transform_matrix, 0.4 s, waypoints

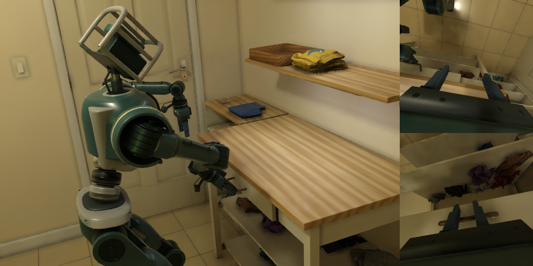R 460 133 683, 71 -1 -71, 0 100 -1, 30. L 354 406 889, 4 0 -100, 2 100 0, 78. Base. Camera -151 -1356 1524, 30 89 -33, 93 -34 -9
right matrix: -0.709 -0.001 0.706 0.460 -0.008 1.000 -0.006 0.133 -0.706 -0.010 -0.709 0.683; gripper: 0.030
left matrix: -0.999 0.015 0.038 0.354 0.015 1.000 -0.003 0.406 -0.038 -0.002 -0.999 0.889; gripper: 0.078
base: 0.000 0.000 0.000

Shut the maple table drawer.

right matrix: -0.695 -0.001 0.719 0.477 -0.010 1.000 -0.009 0.130 -0.719 -0.014 -0.695 0.686
left matrix: -0.999 0.015 0.037 0.354 0.015 1.000 -0.003 0.406 -0.037 -0.002 -0.999 0.889
